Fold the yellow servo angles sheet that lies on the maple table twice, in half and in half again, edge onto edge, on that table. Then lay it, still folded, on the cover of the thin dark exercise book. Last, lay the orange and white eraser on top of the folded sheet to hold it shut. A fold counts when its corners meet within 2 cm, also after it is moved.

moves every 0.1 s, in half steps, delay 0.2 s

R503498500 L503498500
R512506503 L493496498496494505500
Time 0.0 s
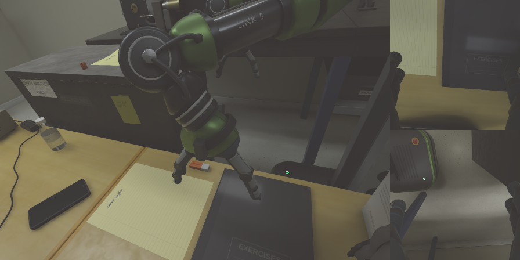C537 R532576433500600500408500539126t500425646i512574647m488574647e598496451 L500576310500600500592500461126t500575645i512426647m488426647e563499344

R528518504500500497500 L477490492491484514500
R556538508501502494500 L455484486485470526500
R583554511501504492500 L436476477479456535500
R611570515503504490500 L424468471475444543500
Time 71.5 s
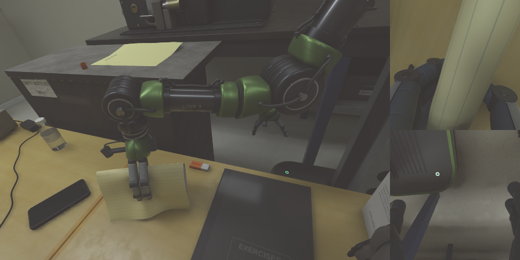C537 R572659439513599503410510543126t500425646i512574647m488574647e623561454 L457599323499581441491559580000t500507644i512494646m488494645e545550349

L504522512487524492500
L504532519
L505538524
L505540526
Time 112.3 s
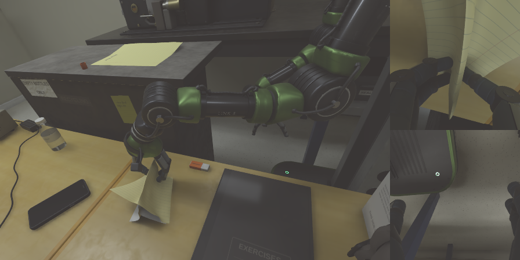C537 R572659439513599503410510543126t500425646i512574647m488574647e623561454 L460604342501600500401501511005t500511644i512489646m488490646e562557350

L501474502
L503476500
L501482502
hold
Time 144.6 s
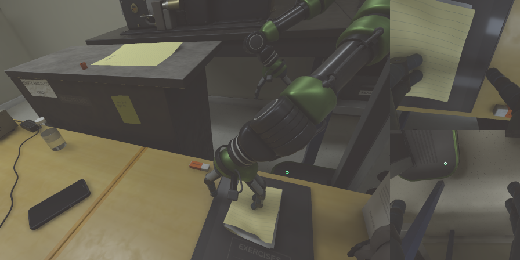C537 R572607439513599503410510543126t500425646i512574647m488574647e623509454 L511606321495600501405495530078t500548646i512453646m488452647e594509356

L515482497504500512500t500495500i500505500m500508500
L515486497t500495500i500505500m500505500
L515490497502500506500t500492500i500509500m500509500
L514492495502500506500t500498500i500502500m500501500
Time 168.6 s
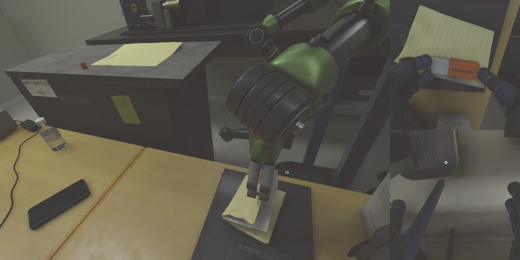C537 R572602439513599503410510543126t500425646i512574647m488574647e623504454 L526590318500600499540501592057t500537645i512463647m488464646e585504350

L525550487
L522546489
L519544489
L514538492
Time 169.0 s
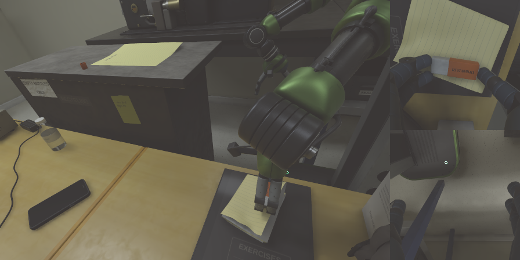C537 R572602439513599503410510543126t500425646i512574647m488574647e623504454 L530599316500600500540500592057t500537645i512463647m488464646e583504348

L511534494
L508528497
L506524498
L504516499
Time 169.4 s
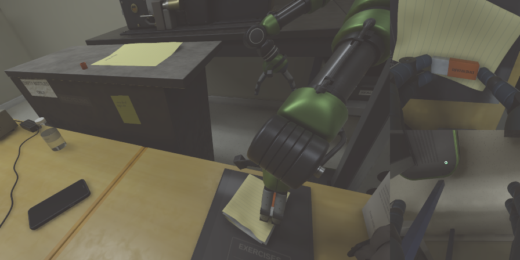C537 R572602439513599503410510543126t500425646i512574647m488574647e623504454 L532605314500600500540500592057t500537645i512463647m488464646e580504346

hold
hold
hold
hold
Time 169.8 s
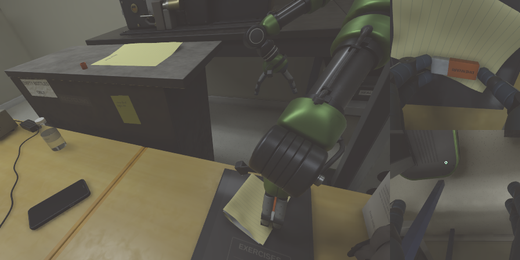C537 R572602439513599503410510543126t500425646i512574647m488574647e623504454 L532608314500600499540501592057t500537645i512463647m488464646e579503345

Lt500495500i500505500m500504500
L502498499t500500501i500501500m500499500
Lt500502501i500499500m500498500
Lt500504500i500497500m500496500
L502498499t500504500i500497500m500496500
L502496499t500505500i500496500m500495500
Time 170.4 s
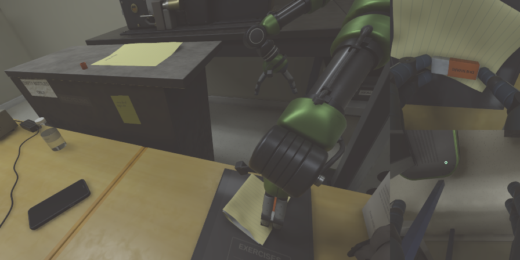C537 R572602439513599503410510543126t500425646i512574647m488574647e623504454 L532608314500600499540500592060t500539646i512462647m488463647e579503344

L502492499t500503500m500497500
L500490500t500503500i500497500m500497500
L501486502
L501480502t500502500i500497500m500497500
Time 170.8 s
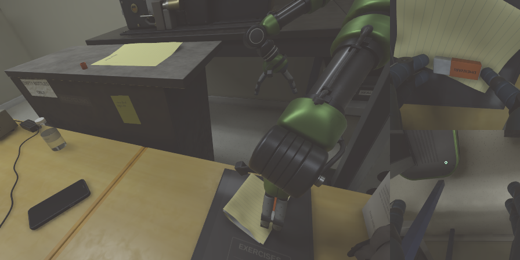C537 R572602439513599503410510543126t500425646i512574647m488574647e623504454 L532608314500600499540501592068t500543646i512458647m488458647e580504345

L502464503m500498500
L501448504t500503500i500496500m500496500
L499432518500496500500t500503500
L497424537500490500500t500504500i500496500m500496500
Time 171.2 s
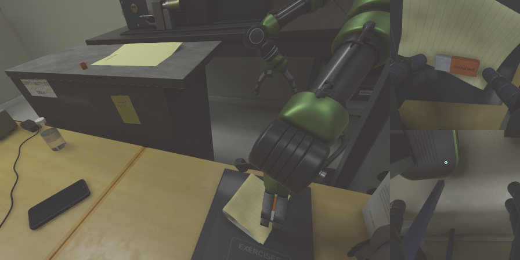C537 R572602439513599503410510543126t500425646i512574647m488574647e623504454 L532604314500600499540501592072t500545646i512456647m488456647e582504347

L495428568500482500500t500504500i500497500m500496500
L496436595500474500500t500504500i500496500m500496500
L496444612501470502500t500504500i500496500m500496500
L495448615501468502500t500504500i500496500m500496500
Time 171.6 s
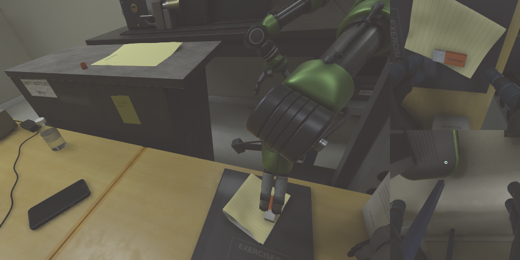C537 R572602439513599503410510543126t500425646i512574647m488574647e623504454 L531592321500600499534501594081t500549646i512452647m488452647e591504354

L496456600501472502500
L498466581503476500500
L500480550
hold
